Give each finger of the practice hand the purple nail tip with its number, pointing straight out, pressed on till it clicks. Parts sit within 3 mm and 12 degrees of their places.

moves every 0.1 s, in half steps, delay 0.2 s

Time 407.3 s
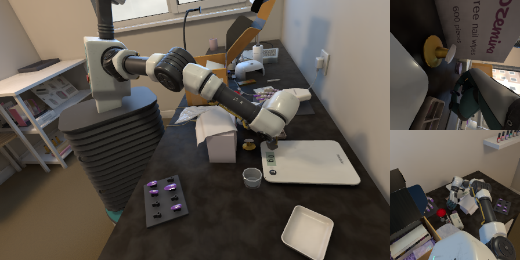C533 R537608421529565570406504534002t517534606i519557608m507545565r490542558l478542552e479541401

R501494512503492488500
R499496512505492487500
R499496512505494487500
R499498512505494489500
R499498512505492489500
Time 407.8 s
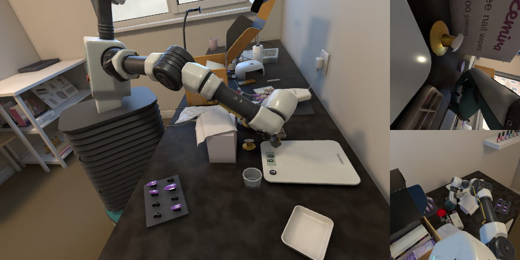C533 R539608424531560574405513529002t518534606i519557608m507545565r490542557l478542552e479540401

R499498510503494490500
hold
R496496500
R494498497
hold
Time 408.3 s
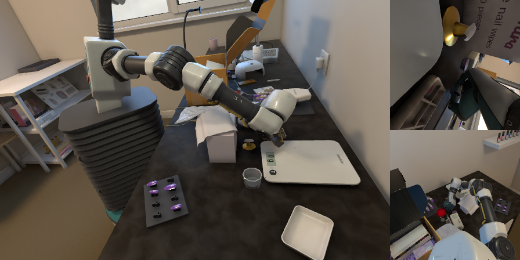C533 R540608426532555577405519525002t518534606i519557608m507545565r490542557l478542552e479540401

R494498499
R496496498
R496496496500500502500
R496496496498500504500
R494496499
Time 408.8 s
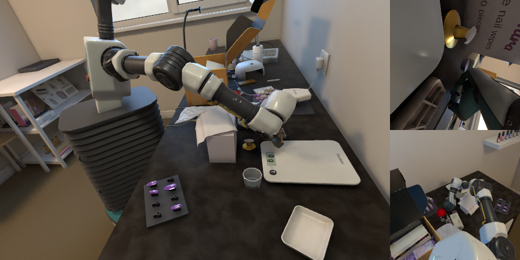C533 R539608425532555577405519525002t519534606i519557608m507545565r490542557l478542552e479541402

R494496499498500502500
R494496499498500504500
R494496499498500504500
R496496500498500504500
R494496499498500504500
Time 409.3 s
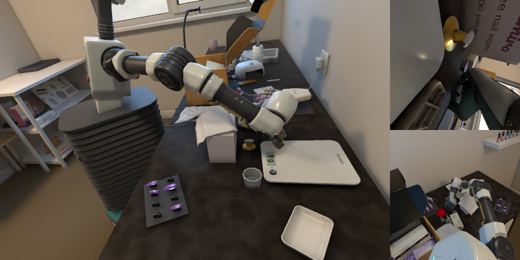C533 R539608424530557576405516525002t519534606i519557608m507545565r490542557l478542552e480541403

R494496499
R494496497498502502500
R496496498496502504500
R496496498
hold
